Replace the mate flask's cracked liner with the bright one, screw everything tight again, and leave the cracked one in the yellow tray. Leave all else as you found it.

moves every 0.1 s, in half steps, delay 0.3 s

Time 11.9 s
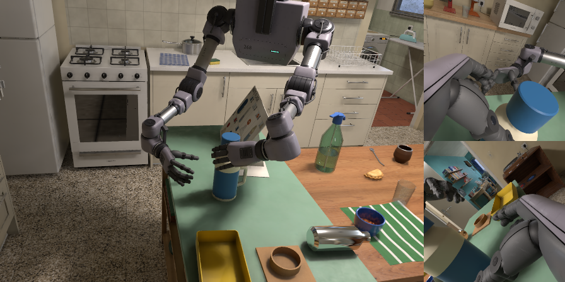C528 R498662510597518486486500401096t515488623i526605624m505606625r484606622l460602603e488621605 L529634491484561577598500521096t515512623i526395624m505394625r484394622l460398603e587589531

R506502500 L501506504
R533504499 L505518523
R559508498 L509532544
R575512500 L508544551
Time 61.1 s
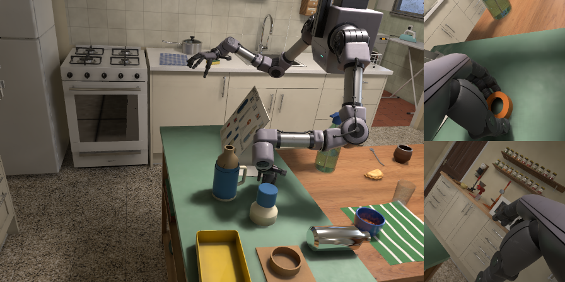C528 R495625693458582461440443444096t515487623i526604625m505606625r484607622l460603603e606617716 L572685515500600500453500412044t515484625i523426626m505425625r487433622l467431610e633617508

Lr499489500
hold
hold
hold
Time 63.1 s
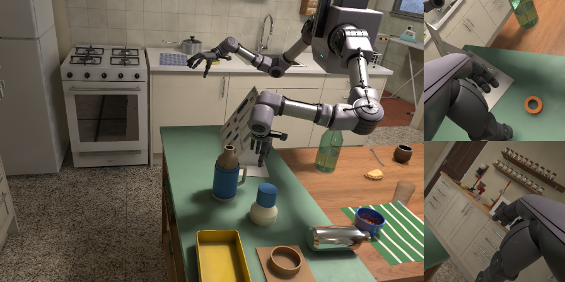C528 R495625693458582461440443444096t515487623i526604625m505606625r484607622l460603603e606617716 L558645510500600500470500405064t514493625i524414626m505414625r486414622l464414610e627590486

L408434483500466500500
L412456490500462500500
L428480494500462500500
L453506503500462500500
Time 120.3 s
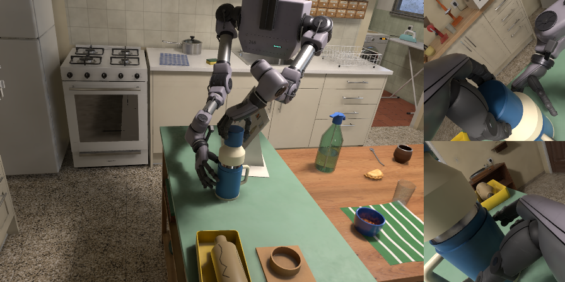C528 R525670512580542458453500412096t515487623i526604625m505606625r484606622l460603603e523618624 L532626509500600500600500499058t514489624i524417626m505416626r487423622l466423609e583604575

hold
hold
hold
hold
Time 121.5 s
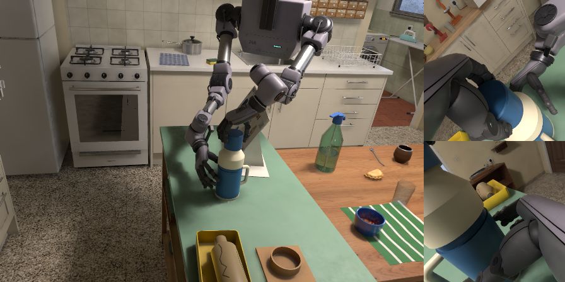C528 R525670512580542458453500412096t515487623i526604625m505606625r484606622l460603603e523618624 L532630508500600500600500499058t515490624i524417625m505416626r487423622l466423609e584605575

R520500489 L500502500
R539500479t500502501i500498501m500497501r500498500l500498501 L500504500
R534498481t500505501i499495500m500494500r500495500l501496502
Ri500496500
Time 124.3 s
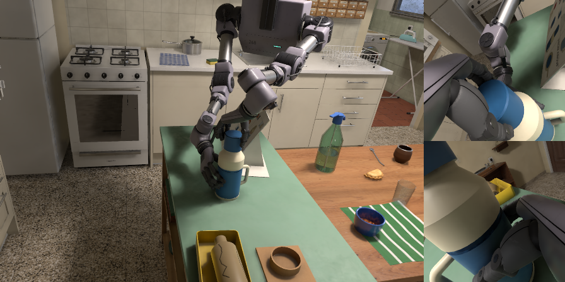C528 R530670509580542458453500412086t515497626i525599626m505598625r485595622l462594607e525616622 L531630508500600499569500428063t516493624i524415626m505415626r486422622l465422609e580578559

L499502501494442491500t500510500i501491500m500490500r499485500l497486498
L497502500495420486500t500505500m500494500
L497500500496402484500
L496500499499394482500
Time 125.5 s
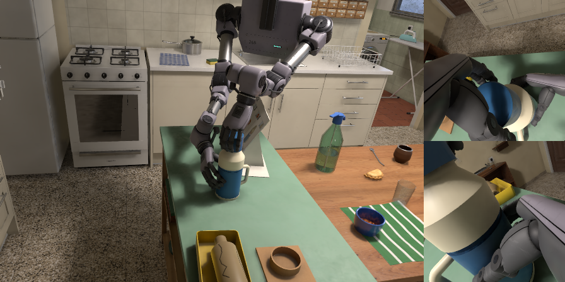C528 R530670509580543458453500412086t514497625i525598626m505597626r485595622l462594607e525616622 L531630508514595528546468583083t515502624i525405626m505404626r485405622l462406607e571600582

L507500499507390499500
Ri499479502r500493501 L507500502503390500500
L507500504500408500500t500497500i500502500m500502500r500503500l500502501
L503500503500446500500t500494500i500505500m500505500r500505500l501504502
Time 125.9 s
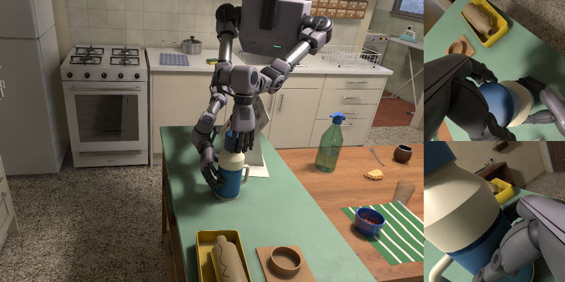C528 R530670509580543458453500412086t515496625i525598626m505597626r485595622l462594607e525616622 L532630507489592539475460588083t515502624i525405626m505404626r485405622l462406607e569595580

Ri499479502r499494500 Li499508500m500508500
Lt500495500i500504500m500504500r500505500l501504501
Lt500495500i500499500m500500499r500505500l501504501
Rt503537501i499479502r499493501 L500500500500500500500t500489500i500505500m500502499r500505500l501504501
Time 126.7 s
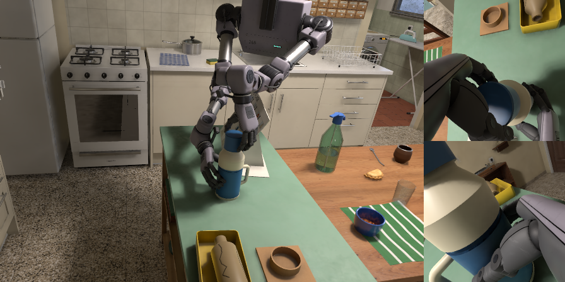C528 R530670509580542458453500412086t515496625i525598626m505597626r485594622l462594607e525616622 L532630508474591531441460570068t515493624i524410625m505409625r486414622l464414610e569595580

Ri499480502r499494500 L496502499503562500500t503470495i498524498m500516498r500503500l501503500
Ri499479502r499494500 L496502499503600500500t502473496i498522499m500515499
Rt501537501i499479502r499494500 L494502500501616501500t502476497i499518499m500514499
Ri500479502r499494501 L493502501503620503500t502479498i499516500m500512499
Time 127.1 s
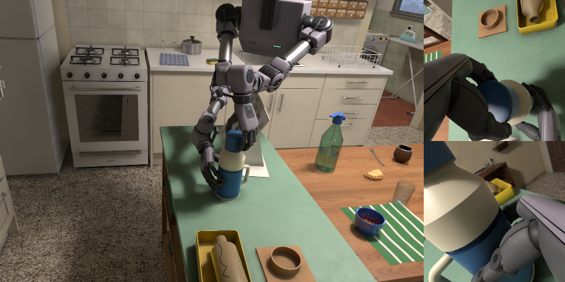C528 R530670509580543458453500412086t516496625i525598626m505597626r485594622l462594607e525616622 L532630507480592535454460579065t515489624i524410625m505409625r486416622l464417610e569595580

Ri500479502r499493501 L491502503504620501500t502481498i499517499
Ri500479502r499494501 L493502504503622500500t501481498i499516499m500511499
Rt500536501i500480502r499494500 L494502506501618501500
Ri500480502r499494500 L498500507503618500500m500510499
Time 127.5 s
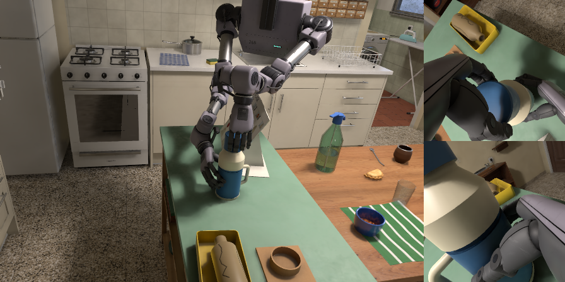C528 R530670509580543458453500412086t516496625i525598626m505597626r485594622l462594607e525616622 L531630508513592538529460587066t516491625i524410625m505410625r486417622l465418610e570595579

Ri500480502r499494500 L498500507501620499500t500481499i499514500
Ri500480502r499494501 L498500507501622499500t500482499m500509499
Ri500480502r499494501 L500500508501622499500i499513500
Ri500480502r499494501 L504500507501622499500i499514500
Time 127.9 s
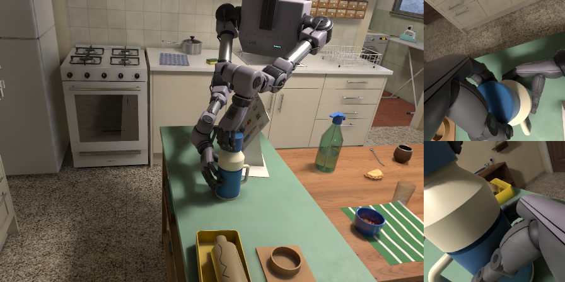C528 R530670509580542458453500412086t516496625i525598626m505597626r485594622l462594607e525616622 L531630508537592515584460537066t516492624i524411625m505410625r486417622l465418610e571593576

Ri500480502r499494501 L504500507501618499500t501480499
Ri500480502r499494500 L506500506500618497500
Ri500480502r499494500 L506500506500620497500t501479498i499515500
Ri500480502r499494500 L507500504500622497500t501477498i499516500m500510500
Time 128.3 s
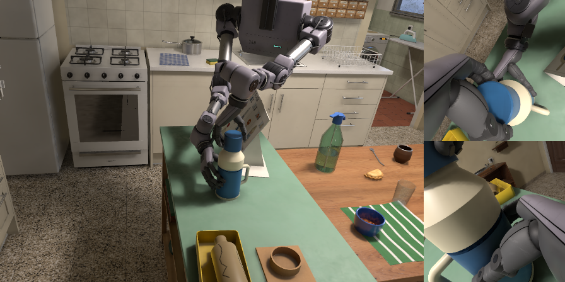C528 R530670509580542457453500412086t515496625i525598626m505597626r485594622l462594607e525617622 L532631508536592482583460460067t515492624i524411625m505410625r486417622l465418610e571588572

Ri500480502r499494501 L507500502499620499500t501476497m500510499
Ri500480502r499494501 L506500500499604499500t501486499i499510500m500506500
Ri500480502r499494501 L503500500499558499500t500498500i500502500m500501500
Rt501535501i500480502r499494501 L500500500499518499500t500501500i500499500m500499500r500499500
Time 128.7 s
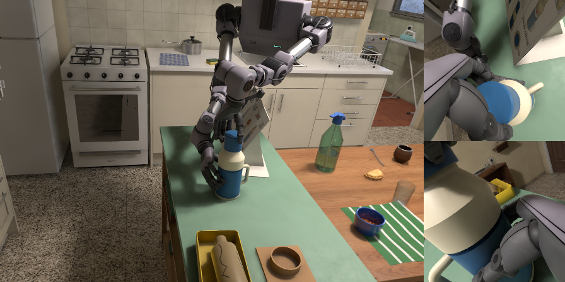C528 R530669509580542457453500412086t515496625i525598626m505597626r485594622l462594607e525617622 L532631508510592461524460412067t515492624i524411625m505410625r486417622l465418610e569584572

Ri500480502r499494501 Lt500501500l500499500
Ri500480502r499495500 L497500500499482499500i500499500m500499500r500498500l500498500
Ri500480502r499495500 L494500500499440499500t499500500i500499500m500499500r500498500
Ri500480502r499495500 L492500500499402499500t500503500i500496500m500496500r500495500l499497500
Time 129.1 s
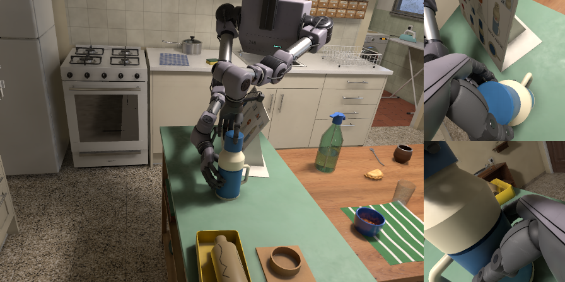C528 R530670509580542457453500412086t515496625i525598626m505597626r485594623l462594607e525617622 L532631508500592460500460408071t515495624i525409625m505409625r486417622l464417610e568583572

Ri500480502r499494501 L492500500499384501500t500507500i501494500m500494500r499491500l499494499
Ri500480502r499494501 L493500496499380501500t501508500i500496500m500496500r499490500l499494498
Ri500480502m499488500r499494501 L494500494499380501500t501505500i500499500m500499500l499493498
Ri500480502m499488500r499494501 L494500491500378500500t500501500i500501500m500501500
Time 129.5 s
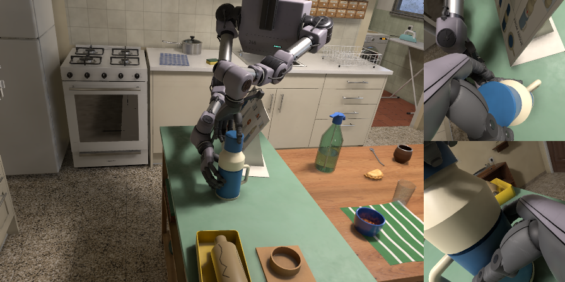C528 R530670509580542458453500412086t515496625i525598626m505597626r485595622l462594607e525616622 L531631508523591466550459424079t515499624i525405625m505405625r485411622l463413610e569584572

Ri500480502m499488500r499495500 L497502491500382500500t500498500
Ri500480502m499488500r499495500 L500502489500378500500i500501500
Ri500480502m499488500r499495500 L502500490499378501500
Ri500480502m499488500r499494501 L503500492499380501500
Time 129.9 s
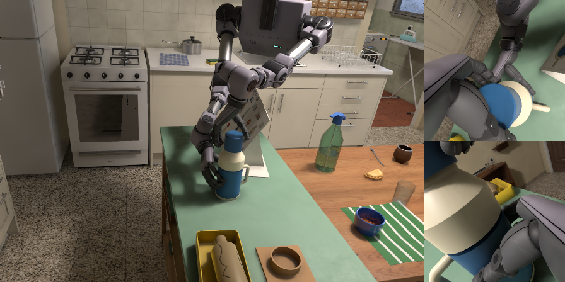C528 R530670509580543458453500412086t515496625i525598626m505597626r485595622l462594607e525616622 L531631508541591495590459488084t515503624i525404625m505404625r485405622l462408608e571589573

Ri500480502m499488500r499493501 L503500494500382500500
Rt502535501i500480502m499488500r499494501 L504502496500382500500
Ri500480502m499488500r498494501 L507500496500380500500
Ri501480502m499488500r498495501 L509502497500380500500
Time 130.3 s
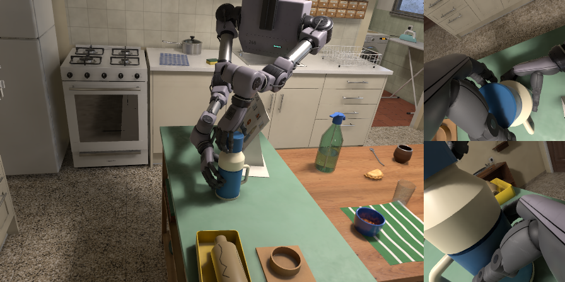C528 R530670509580542458453500412086t515496625i525598626m505597626r485595622l462594607e525616622 L531631507530591527568459561082t515502624i525405625m505404625r485405622l462408608e571593576

Ri501480502m499488500r498495501 L507500499500382500500
Ri501480502m499488500r498495500 L507500502499380499500
Ri501480502m499488500r498495500 L508500503501380499500
Ri501480502m499488500r498495500 L507500504500398500500t500496500i500503500m500503500r500503500l501503501
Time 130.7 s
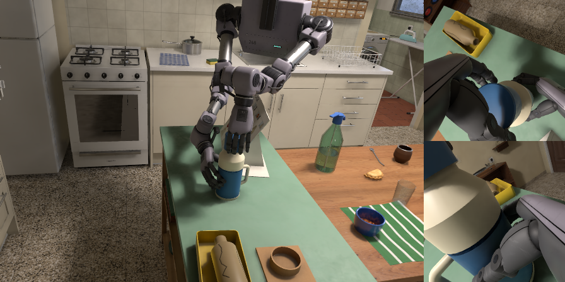C528 R530670509580543458453500412086t515496625i525598626m505597626r485595623l462594607e525616622 L532631507499591541498459591082t515502624i525405625m505404625r485405622l462408608e570596579

Ri501480502m499488500r498494501 L504500501500442500500t500494500i499505500m500506500r500505500l501505502
Ri501480502m499488500r498494501 Lt500494500i499505500m500505500l501505501
Ri501480502m499488500r498494501 Lt500499500i499505500m500505500r500505500l501503500
Ri501480502m499488500r498494501 L500500500i499505500m500505500r500505500
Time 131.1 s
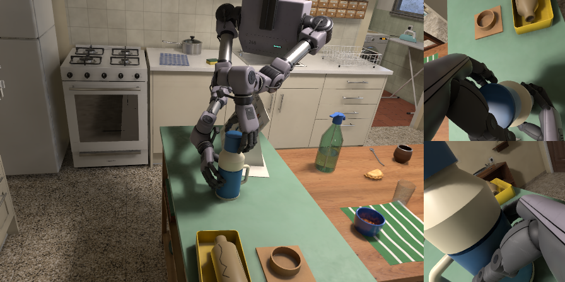C528 R530670509580543458453500412086t515496625i525598626m505597626r485595622l462594607e525616622 L532631508473591531442459570076t515499624i525408625m505407625r485407622l463412609e569595580

Ri501480502m499488500r498495501 Lt500494501i500502501m500501500r501506500l500501500
Ri501480502m499488500r498495501 Lt501476499i499509500m500504499
Ri501480502m499488500r498495500 Lt502461495i499517499m500507499
Ri501480502m499488500r498495500 Lt503457492i498522498m500511499
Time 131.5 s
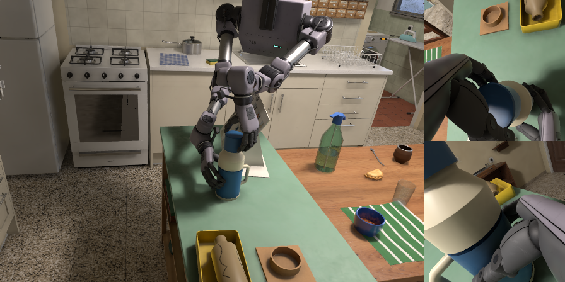C528 R530670509580543458453500412086t515496625i525598626m505597626r485595623l462594607e525616622 L532631507473591531441459570072t515498624i524411625m505412625r486414622l464415609e569595580

Ri501480502m499488500r498495500 L499502499500518500500t503463493
Ri501480502m499488500r498494501 L496502499503560500500t503468494m500515498r500502500l501503500
Ri501480502m499488500r498494501 L492502500503600500500t503474497i498520499m500511499
Ri501480502m499488500r498494501 L492504500501620501500t503480498i499517499m500509499
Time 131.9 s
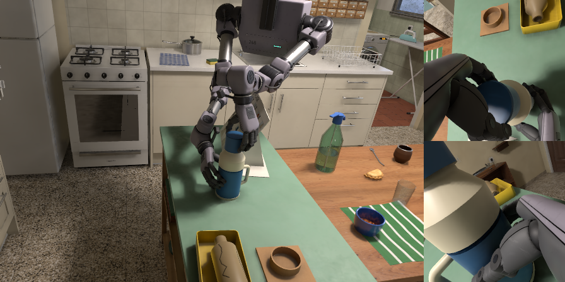C528 R531669509580543458453500412086t516496625i525598626m505597626r485594622l462594607e525616622 L532631507475592531444460572065t514490624i524410625m505410625r486416622l464415610e569595580

Rt500535501i501480502m499488500r498495501 L490504501503622503500t502485499i499514500m500508499
Ri501480502m499488500r498495501 L491502503504618501500t501488500i499512500m500507500
Ri501480502m499488500r498495500 L491502503503620500500t501488500i499511500m500508500
Ri501480502m499488500r498495500 L494502506503620500500t501486500i499513500
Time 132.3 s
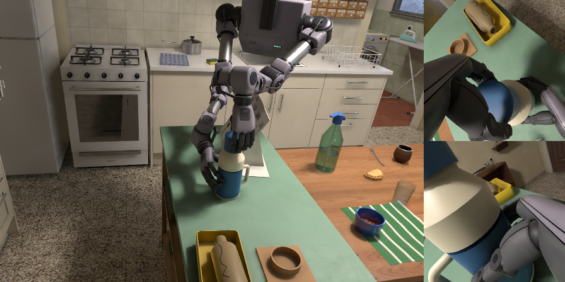C528 R530670509580543458453500412086t516496625i525598626m505597626r485594623l462594607e525616622 L532631507505592539509460591066t515492624i524410625m505410625r486418622l465418610e570596579

Rt500535501i501480502m499488500r498495500 L496502507503620500500t501479498i499515500m500508499
Ri501480502m499488500r498494501 L496502510501618501500t501474497i499516499m500508499
Rt500535501i501480502m499488500r498494501 L498502510501622501500t501473497i499517499m500509499
Ri501480502m499488500r498494501 L500502508501620499500t501476498i499516500
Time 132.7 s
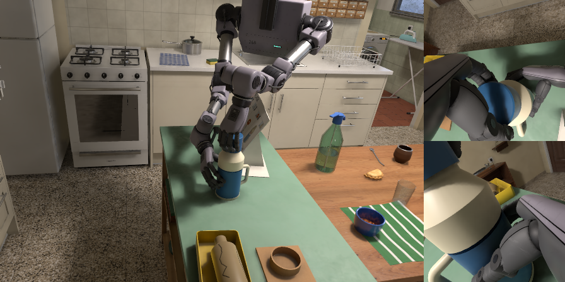C528 R530670509580543458453500412086t515496625i525598626m505597626r485594622l462594607e525616622 L531631507533591523574459553067t516494624i524411625m505412625r486418622l465418610e571593576

Ri501480502m499488500r498495500 L503502509500618497500t501480498i499514500m500508499
Ri501480502m499488500r498495500 L504502510500618497500t501482499i499512500
Ri501480502m499488500r498495500 L507502510500620497500t501483499i499514500
Ri501480502m499488500r498494501 L507502507500622497500t501484499m500507499
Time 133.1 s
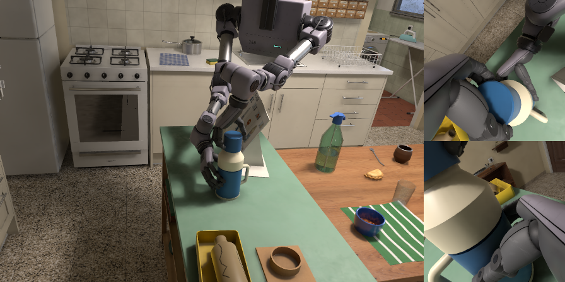C528 R530669509580542457453500412086t515496625i525598626m505597626r485594623l462594607e525617622 L531631508539592490589460478066t515492624i524410625m505411625r486418622l465418610e571589573

Ri501480502m499488500r498494501 L508502506500620497500i499513500
Ri501480502m499488500r498494501 L508500503500618497500t501482499m500507500
Ri502480502m499488500r498495501 L507500502499604499500t501489500i499508500m500504500
Ri502480502m499488500r498495501 L504500501499558499500t500498500i500501500m500501500
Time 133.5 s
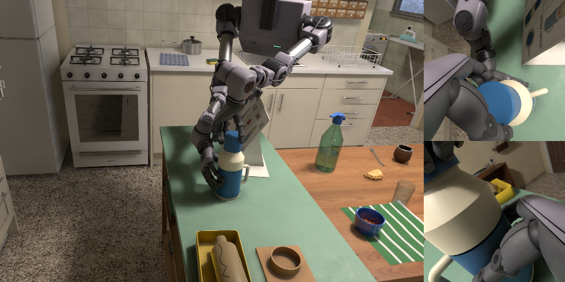C528 R530669509580542457453500412086t515496625i525597626m505597626r485594623l462594607e525617622 L532631508518592464543460419067t515493624i524411625m505412625r486418622l465418610e569585572

Ri502480502m499488500r498495501 Lt500501500i500499500m500500499r500499500
Ri502480502m499488500r497495500 L500500500m500499500l500499500
Ri502480502m499488500r497495500 L497500500499482499500t500499500i500499500m500499500r500498500l500498500
Ri502480502m499488500r497495500 L494500500499438499500t500499500i500499500m500498500r500498500
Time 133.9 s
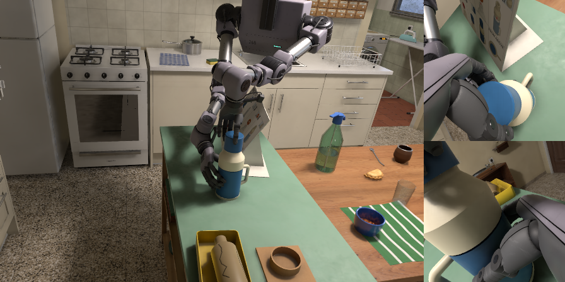C528 R530669509580542457453500412086t514496625i525597626m505597626r485595623l462594607e525617622 L532631509500592460500460408070t515496624i524410625m505411625r486417622l465418610e568584572

Ri502480502m499488500r498494501 L493500498497400500500t500503500i500496500m500496500r500495500l499496500
Ri502480502m499488500r498494501 L493500496499382501500t500507500i501494500m500493500r499490500l498491498
Ri502480502m499488500r497494501 L493500496500380500500t501507500i500496500m500496500r499490500l498491498
Rt502535501i502480502m499488500r497494501 L493500493500380500500t500504500i500499500
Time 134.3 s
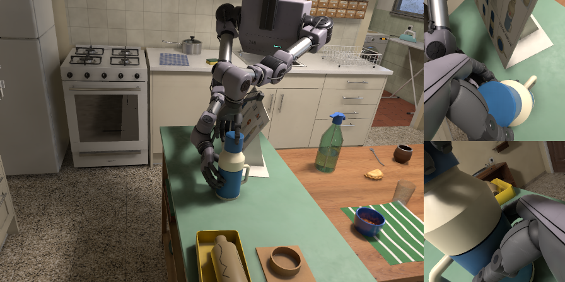C528 R531670509580542458453500412086t514496625i525597626m505597626r485595622l462594607e525617622 L532631508516591462534459415074t515497624i525408625m505409625r486415622l464415610e569584572

Ri502480502m499488500r497495501 L494500491499380501500t500500501l499497499
Ri502480502m499488500r497495501 L497500491499380501500
Ri502480502m499488500r497495500 L500500492499380501500t500498500
Ri502480502m499488500r497495500 L502500490499378501500
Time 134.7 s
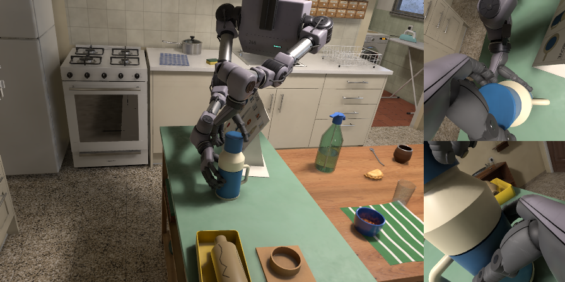C528 R530670509580543458453500412086t514496625i525597626m505597626r485595623l462594607e525616622 L531631508539591487586459470084t515504624i525405625m505405625r485405622l462406607e570588572

Ri502480502m499488500r497495500 L503502492500380500500t500499500
Ri502480502m499488500r497494501 L504500493500382500500
Ri502480502m499488500r497494501 L504500493500380500500
Ri502480502m499488500r497494501 L506500497500382500500
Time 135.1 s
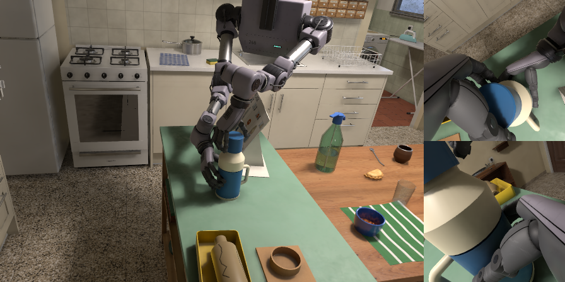C528 R530670509580543458453500412086t515496625i525598626m505597626r485595622l462594607e525616622 L532631508536591520579459546082t515502624i525405625m505405625r485405622l462406607e571593575

Ri502480502m499488500r497495501 L507500499500382500500
Ri502481502m499488500r497495501 L507500499500382500500
Ri502481502m499488500r497495501 L508502500500378500500
Ri502481502m499488500r497495500 L508500503500378500500
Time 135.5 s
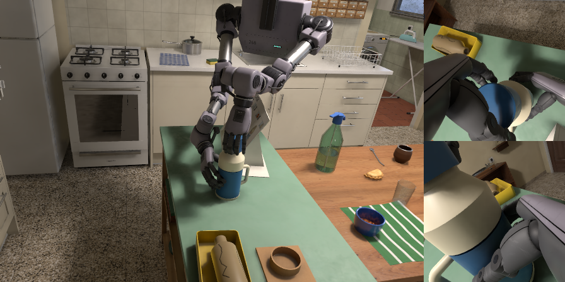C528 R530670509580543458453500412086t515496625i525598626m505597626r485595623l462594607e525616622 L532631507508591540518459589082t515502625i525405625m505405625r485405622l462406607e571596579

Ri502481502m499488500r497496500 L506500503499398499500t500498500i500504500m500503500r500503500l500502501
Ri502480502m499488500r497495500 L501500501499444499500t500495500i499506500m500506500r500505500l501505502
Ri502481502m499488500r497494501 Lt500491500i499506500l501504502
Ri502481502m499488500r497494501 Lt500496499i499506500m500505500r500505500l501504501
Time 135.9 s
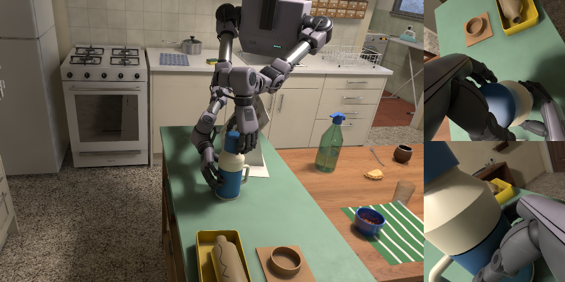C528 R530670509580543458453500412086t515496625i525598626m505597626r485595623l462594607e525616622 L532631507476591533447459574081t515501625i525406625m505405625r485405622l462406607e569595580

Ri502481502m499488500r497494501 Lt500501500i500501500m500501500r500505500l501505501
Ri502481502m499488500r497495501 Lt500489500i500507500m500504500r501506500l501504500
Rt503535501i502481502m499488500r497495501 Lt501472499i499514500m500507500l500501499
Ri502481502m498488500r497495501 Lt502457493i498521499m500511499l500498499
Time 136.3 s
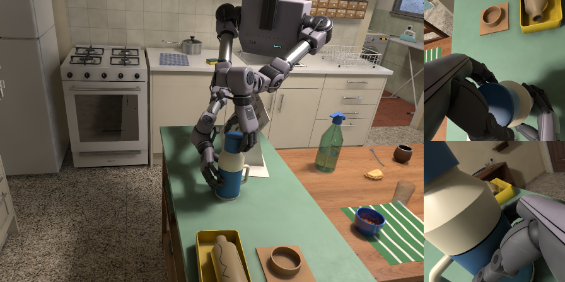C528 R530670509580543458453500412086t515496625i525598626m505597626r485595623l462594607e525616622 L532632507474592530441460570072t515497624i524411625m505410625r486412622l464415610e569595580

Ri502481502m498488500r496496500 Lt502461494l499497498
Ri502481502m498488500r496496500 L500502500503518500500t502465494i498524498m500515499r500502500l500499498
Rt501535501i502481502m498488500r496495500 L497502500503562500500t502471495i498524498m500516498r500503500
Ri502481502m499488500r497495501 L493504498504600501500t502475497i498520499m500515499
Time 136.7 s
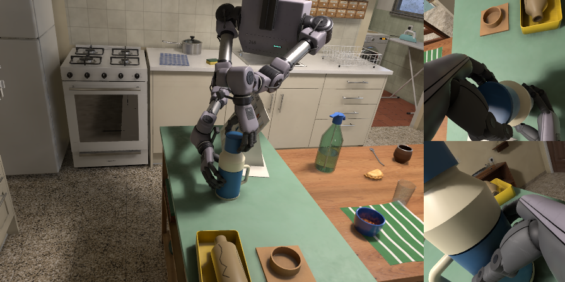C528 R531669509580543458453500412086t516496625i525598626m505597626r485595623l462594607e525616622 L532631507474592530441461570065t515490624i524411625m505409625r486416622l465419611e569595580

Ri502481502m499488500r497494501 L492504500503618503500t502478498i499518499m500514499
Ri502481502m499488500r497494501 L491502503503620503500t502480498i499516499m500513499
Ri502481502m499488500r497495501 L491502506503622500500t501481498i499517499m500512499
Rt500535501i503481502m499488500r497495500 L493502504503622500500m500511499
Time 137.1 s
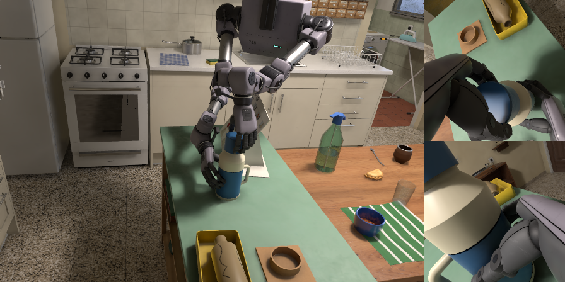C528 R530669509580543458453500412086t516496625i525598626m505597626r485594623l462594607e525616622 L532631507496592539489460591066t515491624i524411625m505410625r486419622l465418609e570596580

Ri503481502m499488500r497496500 L494502506503620500500t500481499i499516500
Ri503481502m499488500r497496500 L496502507503622500500i499515500m500510499
Ri503481502m499488501r497495501 L497502508503620500500
Ri503481502m499488501r497494501 L497502508504622499500t500478498i499516499m500510499
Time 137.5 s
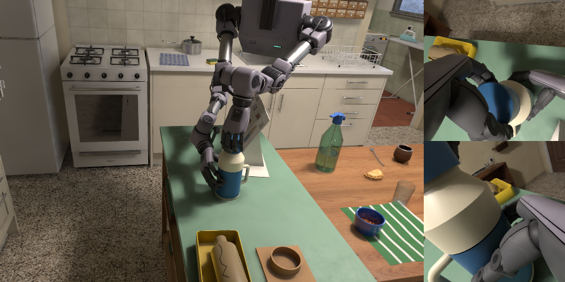C528 R530670509580543458453500412086t516496625i525598626m505597626r485594622l462594607e525616622 L531631507528592529562460568066t516493624i524412625m505410625r486419622l465418609e571595577

Rt500535501i503481502m499488500r497495501 L500502508503620497500t500475498i499517499m500511499
Ri503481502m499488500r497495500 L503502509501620499500
Ri503481502m499488500r497496500 L506502509501618499500t500476498i499516499
Rt499535501i503481502m499488500r497496500 L507502507500618497500
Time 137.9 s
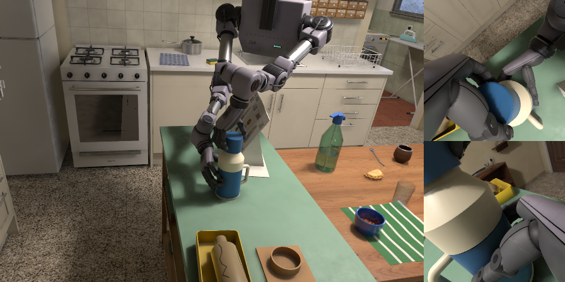C528 R530669509580543457453500412086t516496625i525598626m505597626r485594623l462594607e525616622 L531632508540592498591460497066t515493624i524412625m505411625r486419622l465418609e571590574

Ri503481502m499488500r497495501 L508502506500622497500t501477498
Ri503481502m499488500r497495501 L510502504500622497500
Ri503481502m499488500r497495501 L510500502499620496500
Ri503481502m499488500r497495500 L507500502497606497500t500487500i499509500m500506500
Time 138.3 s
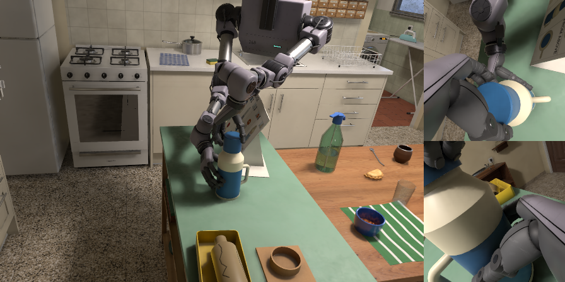C528 R530669509580542457453500412086t515496625i525598626m505597626r485594623l462594607e525617622 L531632508525592469559460430066t515493624i524412625m505411625r486419622l465418609e570586572

Ri503481502m499488500r497495500 L504500501497558497500t500498500i500502500m500501500
Ri503481502m499488500r497495500 L501500501497522497500t499500500i500499500m500499500r500499500
Ri503481502m498488500r497495501 L500500500t498500500l500499500
Ri503481502m498488500r497494501 L497500500503486500500
